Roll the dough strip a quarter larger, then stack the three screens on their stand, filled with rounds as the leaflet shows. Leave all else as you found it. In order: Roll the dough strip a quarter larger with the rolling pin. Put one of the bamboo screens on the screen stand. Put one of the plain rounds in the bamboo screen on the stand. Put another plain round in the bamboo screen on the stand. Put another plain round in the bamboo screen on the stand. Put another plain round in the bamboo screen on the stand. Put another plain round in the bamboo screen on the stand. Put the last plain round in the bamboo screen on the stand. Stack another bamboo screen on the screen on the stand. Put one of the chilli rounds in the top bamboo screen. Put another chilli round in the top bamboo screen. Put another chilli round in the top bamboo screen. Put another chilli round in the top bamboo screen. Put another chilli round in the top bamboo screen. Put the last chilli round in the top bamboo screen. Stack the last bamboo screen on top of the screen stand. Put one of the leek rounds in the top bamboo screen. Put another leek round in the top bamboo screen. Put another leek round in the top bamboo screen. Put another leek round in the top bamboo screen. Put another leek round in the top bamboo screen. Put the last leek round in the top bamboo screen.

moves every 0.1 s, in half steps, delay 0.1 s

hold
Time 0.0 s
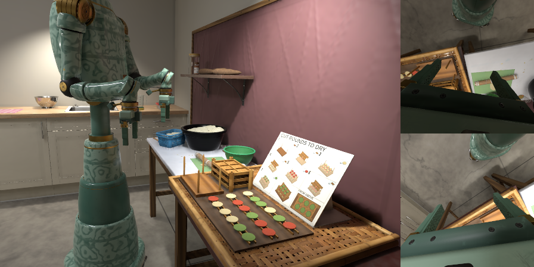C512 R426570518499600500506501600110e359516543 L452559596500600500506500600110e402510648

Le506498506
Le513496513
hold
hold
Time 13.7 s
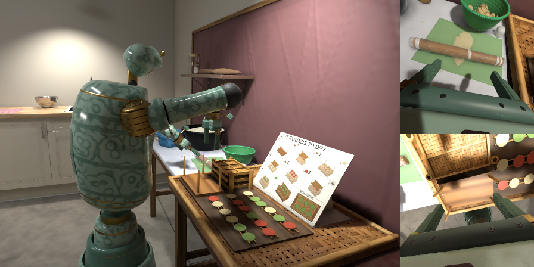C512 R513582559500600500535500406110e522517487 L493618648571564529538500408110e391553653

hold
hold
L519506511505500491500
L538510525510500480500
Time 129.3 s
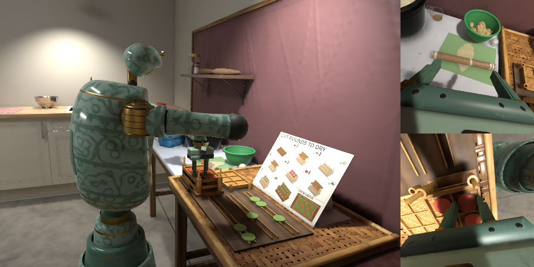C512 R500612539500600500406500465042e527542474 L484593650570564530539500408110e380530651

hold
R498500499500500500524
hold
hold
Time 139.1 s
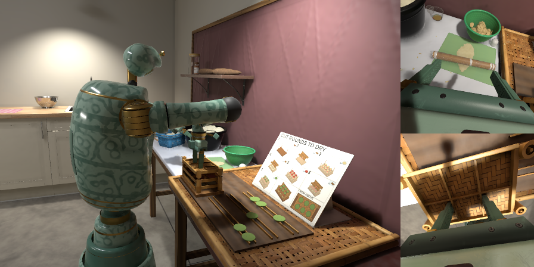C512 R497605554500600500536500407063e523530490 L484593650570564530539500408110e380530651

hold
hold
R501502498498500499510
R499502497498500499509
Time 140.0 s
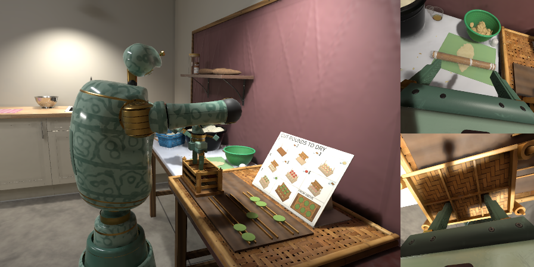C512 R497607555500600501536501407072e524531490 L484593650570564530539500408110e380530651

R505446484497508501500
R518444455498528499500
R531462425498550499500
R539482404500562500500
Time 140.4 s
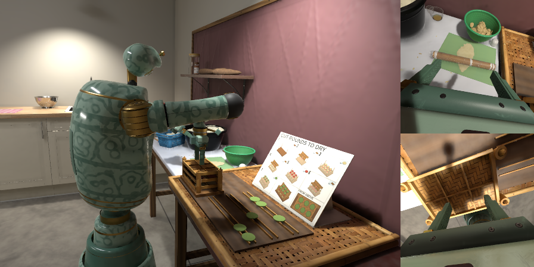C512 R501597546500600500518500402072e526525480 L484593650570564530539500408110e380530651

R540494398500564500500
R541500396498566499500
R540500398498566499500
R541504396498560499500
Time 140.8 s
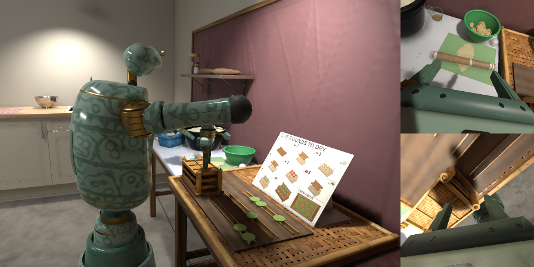C512 R510596525500600500471501404072e527526456 L484593650570564530539500408110e380530651

R541510396497554501500
R539518400497544501500
R538522402498538499500
R540524403498532499500e458510403
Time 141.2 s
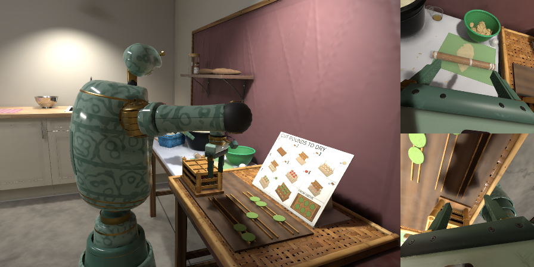C512 R518599504500600500441500419072e521530433 L484593650570564530539500408110e380530651

R539526400500530500500e451508407
R540526403500530500500e447514417
R540528403498530499500
R541528401498530499500
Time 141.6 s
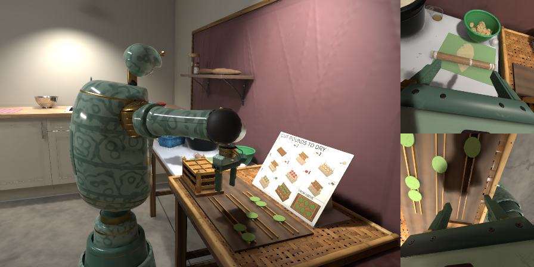C512 R526604486500600500427500432072e513531419 L484593650570564530539500408110e380530651

R540528403498528499500
R540528403498528499500
R539528404498528499500
R541530405500530500500
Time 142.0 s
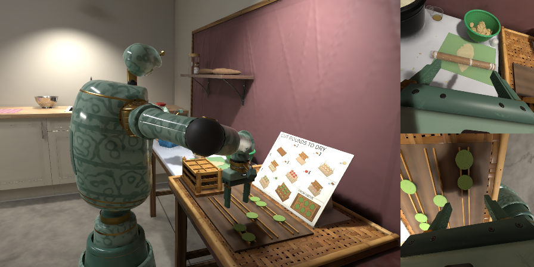C512 R534610465500600500414500448072e501535406 L484593650570564530539500408110e380530651

R538536409500528500500
R527548435498520499500
R514554464498510499500
R505538487498504499500
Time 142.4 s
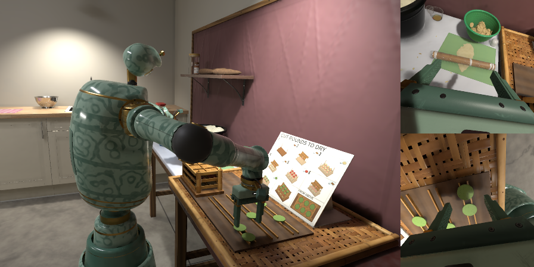C512 R541619449500600500407500464072e494538400 L484593650570564530539501408110e380530651

R502514497
hold
hold
hold
hold
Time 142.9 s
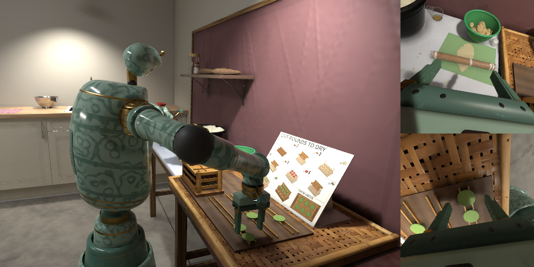C512 R541622448500600499406500465072e495539401 L484593650570564530539500408110e380530651

R499498502
hold
hold
hold
R500516500
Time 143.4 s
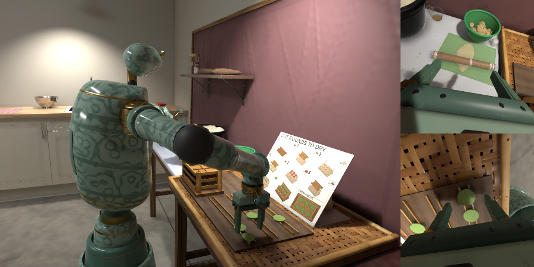C512 R541622448500600499407500465072e495539401 L484593650570564530539500408110e380530651

R501532498
R501534498
R500524500
R497512501
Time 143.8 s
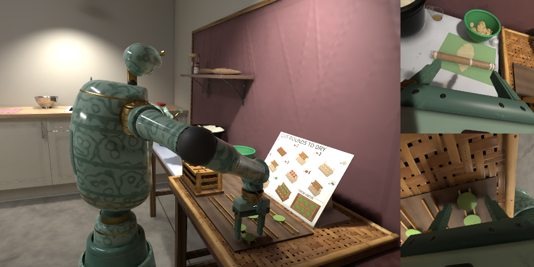C512 R542628448500600499407499464072e497541402 L484593650570564530539500408110e380530651

hold
hold
hold
R500500500500500500471
hold
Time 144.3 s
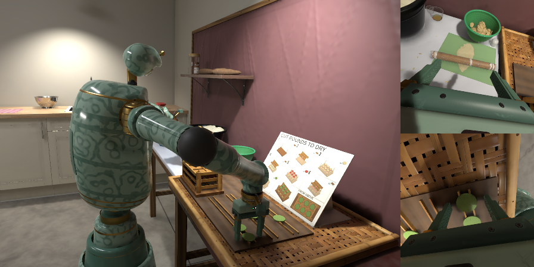C512 R541629448500600499407500465072e497541403 L484593650570564530539500408110e380530651

hold
hold
hold
hold
R499472502
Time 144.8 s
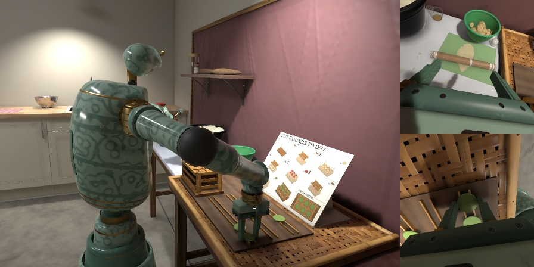C512 R541629448500600499407500464043e497541403 L484593650570564530539500408110e380530651

R497444510
R488434539e501478498
R478440571
R472452593
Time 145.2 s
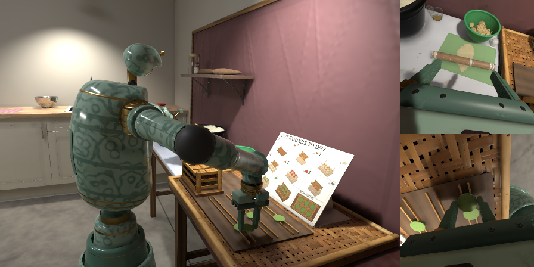C512 R540620452500600500406500465043e496538402 L484593650570564531539500408110e380530651

R467460602
R466464603
R466466603500500500500
R468466604
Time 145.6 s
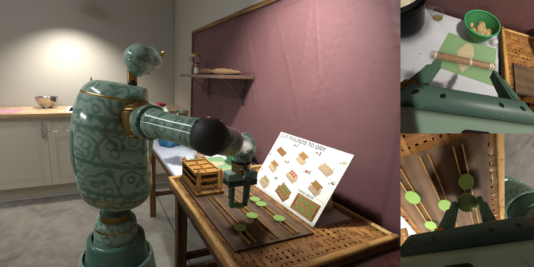C512 R533610475500600499406500465043e508535413 L484593650570564531539501408110e380530651

R467466606e557480576
R467466606
R468466604
R468466604500500500500
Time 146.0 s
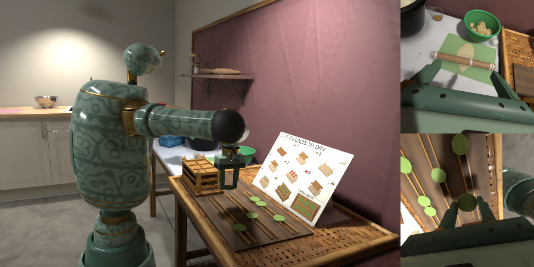C512 R527604495500600499406500465043e517532425 L484593650570564531539501408110e380530651

R468468604
R467474606
R466480608e524488612
R466488610
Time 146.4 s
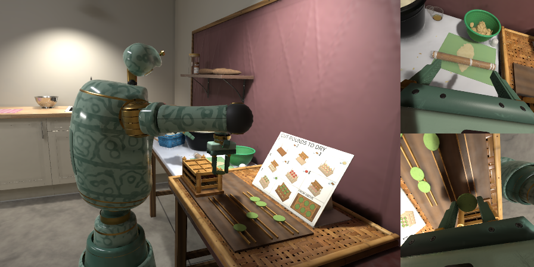C512 R519597520500600499406500465043e526529452 L484593650570564531540501408110e380530651

R466496610
R465500612
R467500609
R466500610
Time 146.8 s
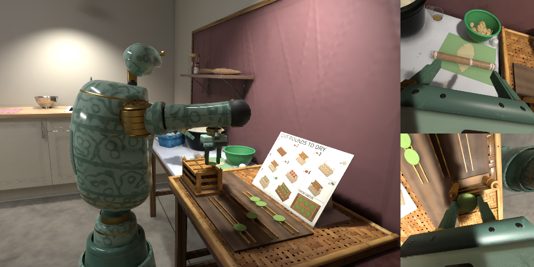C512 R512596543499600499406499465043e527530477 L484593650570564531540501408110e380530651

R468500611
R467506609
R470516601
R479534569
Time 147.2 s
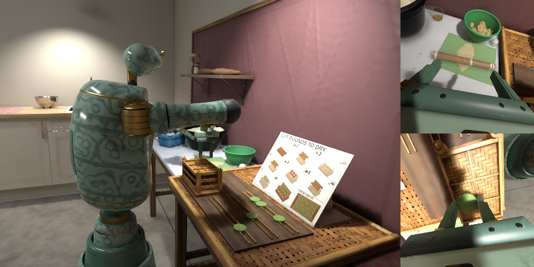C512 R506597563499600499406499465043e522532494 L484593650570564531540501408110e380530651

R492544533502500497500
R501532510
hold
hold
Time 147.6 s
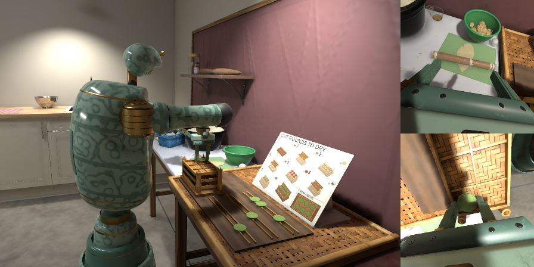C512 R503604573500600499406500465043e517536504 L484593650570564530539500408110e380530651

R501500498
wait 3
R501500498
hold
hold
R499500497
hold
R499500497500500500523
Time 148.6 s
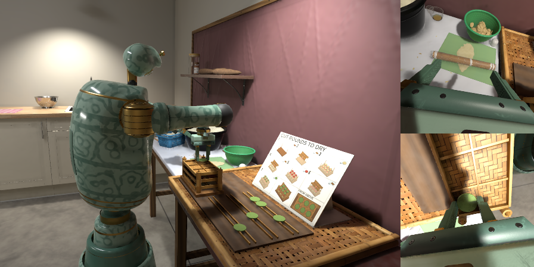C512 R503604573500600500406500465043e518537503 L484593650570564530539500408110e380530651

hold
hold
hold
hold
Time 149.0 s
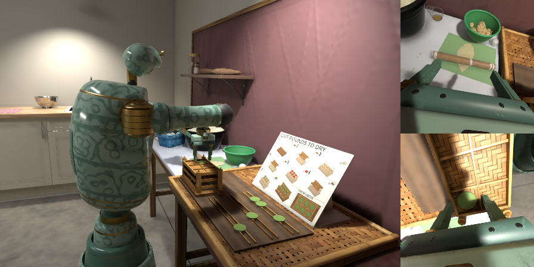C512 R503604573500600500406500465066e518537503 L484593650570564530539500408110e380530651

hold
R511472490
R525450478
R548456454
R568480434499500502500
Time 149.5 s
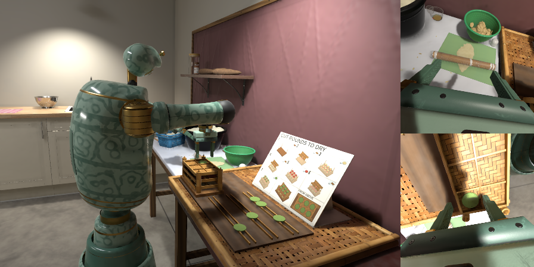C512 R508597568501600500406501465066e521532497 L484593650570564530539500408110e380530651

R580494422
R581498423
R581500423
R580500422
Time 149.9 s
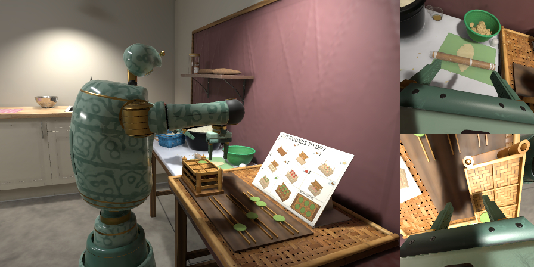C512 R525596552500600500406500465066e526530481 L484593650570564530539500408110e380530651

R581500420500500500500
R581500423
R580506425
R578514425
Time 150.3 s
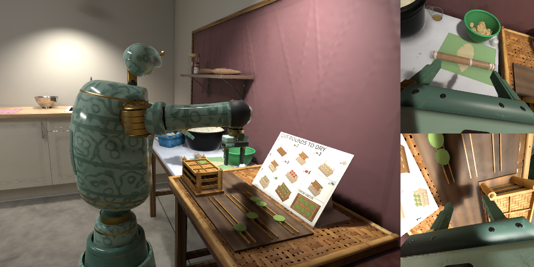C512 R540597538500600500406500465066e527530469 L484593650570564530539500408110e380530651

R571536433
R565558439
R555576447
R547584453
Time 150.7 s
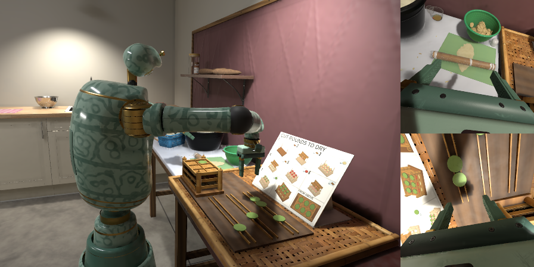C512 R555606524500600499406500465066e528534459 L484593650570564530539500408110e380530651

R530584469
R516572484
R505544496
R500514500
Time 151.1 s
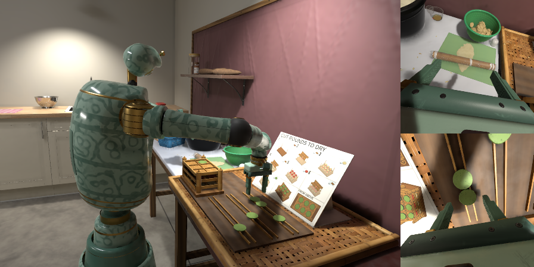C512 R561622518500600499406499465066e527543458 L484593650570564530539500408110e380530651

hold
hold
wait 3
R499498502
hold
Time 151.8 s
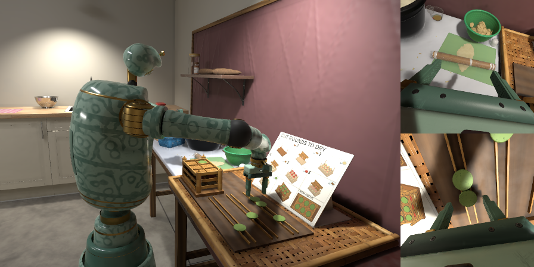C512 R561623518500600499406500465066e527545458 L484593650570564530539500408110e380530651

hold
R498498499
hold
R498508499
R498524499
R498534499
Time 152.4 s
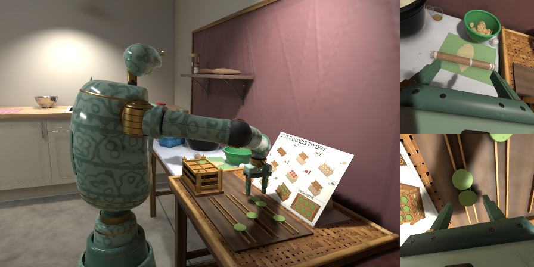C512 R561624518500600499406500465066e527546459 L484593650570564530539500408110e380530651

R498530499
R500518500
hold
hold
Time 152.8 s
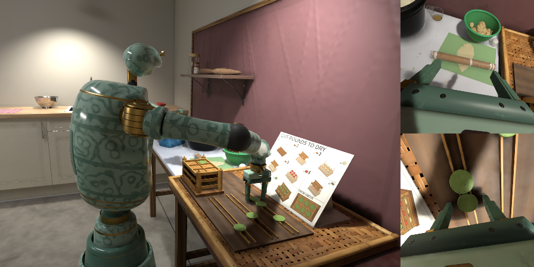C512 R561629518500600499406500465066e527548460 L484593650570564530539500408110e380530651

hold
R498498499500500500477
hold
hold
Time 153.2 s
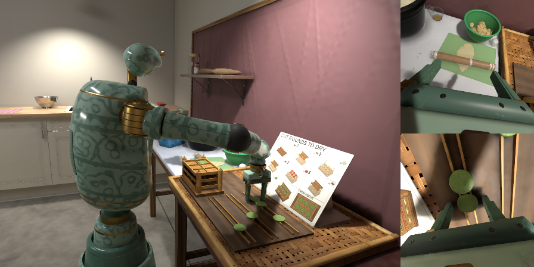C512 R561629518500600499406500465049e527548460 L484593650570564530539500408110e380530651

R501500498
hold
hold
hold
R497472501
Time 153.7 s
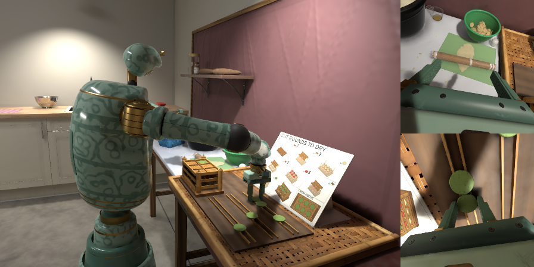C512 R561629518500600499406500465043e527548460 L484593650570564530539500408110e380530651

R493442503
R480416514
R461406526
R448404536e502440504
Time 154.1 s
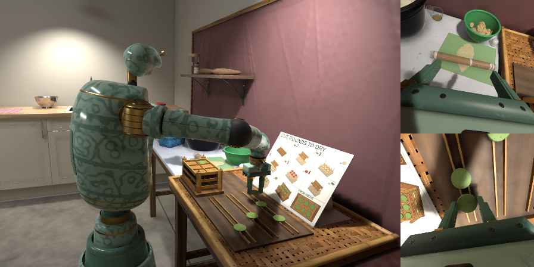C512 R559619519501600499406500465043e527543458 L484593650570564530539500408110e380530651

R440410541
R429424548
R418440555
R409464562
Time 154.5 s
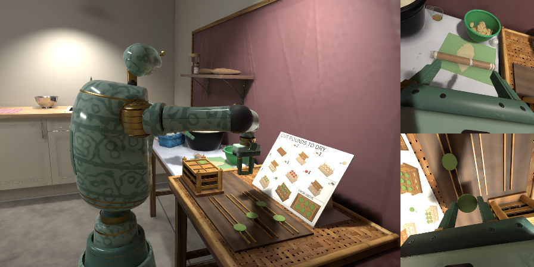C512 R547601528501600500406501465043e528532459 L484593650570564530539500408110e380530651

R405482564
R403494565
R404500563
R403500565
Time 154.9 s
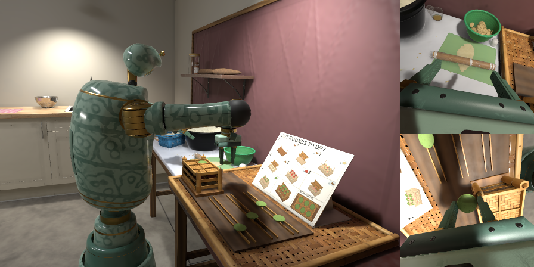C512 R528596541500600499406500465043e527530470 L484593650570564530539500408110e380530651

R403500565
R403500565500500500500
R404502563
R404506563
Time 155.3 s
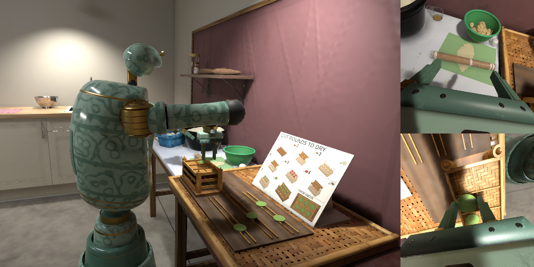C512 R505596557500600499406500465043e524532490 L484593650570564531539501408110e380530651

R413514560
R440532541
R470544519
R490532505
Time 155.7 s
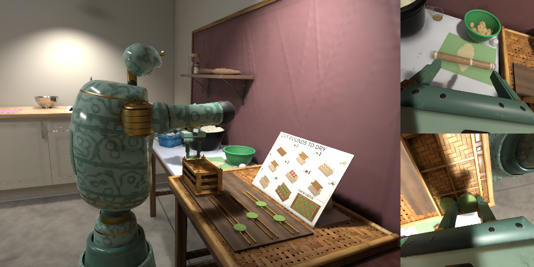C512 R490600567500600499406500465043e519535501 L484593650570564530539500408110e380530651

R498512499
hold
hold
R500500500500500500522
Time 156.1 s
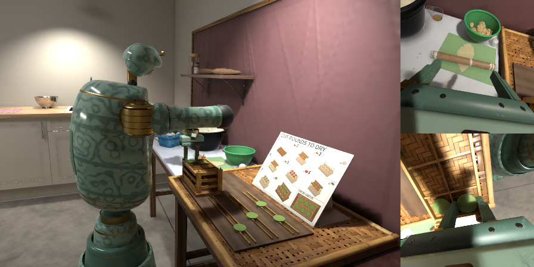C512 R489604567500600499406500465043e518538502 L484593650570564530539500408110e380530651

hold
hold
hold
hold
